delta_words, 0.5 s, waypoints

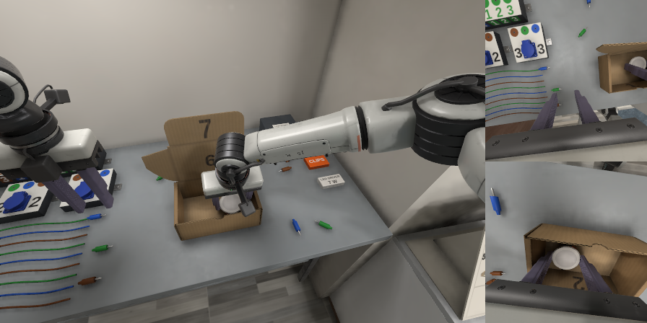R -31 523 347, -5 97 25, -98 0 -21, 68. L -305 386 255, 0 100 0, 98 0 21, 44. Base. Camera 545, 0 72 70, 100 0 0

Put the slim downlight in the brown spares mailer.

R right 1 down 1 near 1 open 11 L right 0 B500500500
